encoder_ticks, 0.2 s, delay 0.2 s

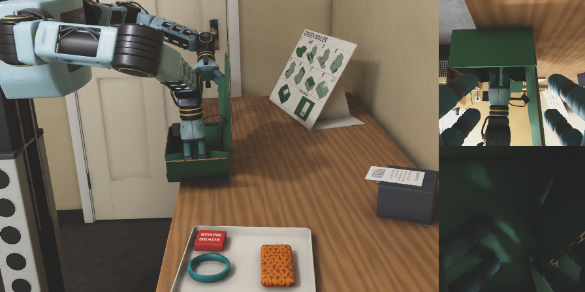R joints 88 22 -115 102 -101 68 -11, 409 -61 18, 5 -6 -100, 7 -100 7, 41, tips 18 -26 131, 19 31 131, -19 28 131, -19 -19 129. L joints 65 80 -85 100 -36 60 -5, 427 240 140, 5 -84 -55, 100 4 2, 62, tips 19 39 131, 19 -39 131, -19 -38 131, -19 40 131. Torso joints 722. Base. Camera 530 -1318 534, -4 94 -34, 100 3 -5
3052,2303,734,3213,896,2821,1928,41,18,-26,131,19,31,131,-19,28,131,-19,-19,129,2790,2956,1080,3188,1634,2729,1995,62,19,39,131,19,-39,131,-19,-38,131,-19,40,131,722,0,0,2048

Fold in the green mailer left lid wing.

3040,2290,724,3193,893,2824,1926,41,18,-25,131,19,30,131,-19,27,131,-19,-22,131,2826,2724,1051,2879,1738,2809,1978,62,19,39,131,19,-39,131,-19,-39,131,-19,40,131,721,0,0,2048
